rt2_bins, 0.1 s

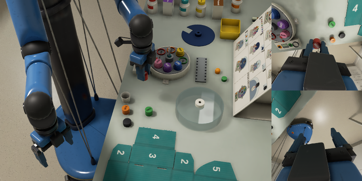R 412 -442 144, 0 0 -100, 0 -100 0, 94. L 403 -12 133, 1 0 -100, 16 -99 0, 27. Base. Camera 1046 -717 1113, -47 48 -75, 75 66 -5

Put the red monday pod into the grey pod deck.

0 128 128 128 128 128 128 0 121 144 130 127 128 127 194 128 128 128
